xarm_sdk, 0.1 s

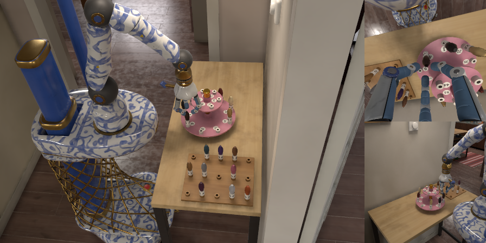R 363 53 962, 0 1 -100, 66 75 1, 27, tips 0 -21 146, 19 11 147, -18 11 146. Base. Camera 601 -1028 2070, -16 67 -73, 99 15 -9
arm.set_servo_cartesian([362.7, 52.8, 962.3, 179.6, -0.4, 138.5])
arm.set_gripper_position(159)
arm.move_thumb(0.0, -21.0, 146.4)
arm.move_index(18.8, 10.8, 147.1)
arm.move_middle(-18.3, 10.7, 146.5)
base.move(0.0, 0.0, 0.0)

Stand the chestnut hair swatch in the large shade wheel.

arm.set_servo_cartesian([396.0, 31.8, 977.6, 179.6, -0.3, 143.1])
arm.set_gripper_position(160)
arm.move_thumb(0.0, -20.4, 146.4)
arm.move_index(18.3, 10.7, 147.1)
arm.move_middle(-17.9, 10.3, 146.4)
base.move(0.0, 0.2, 0.0)
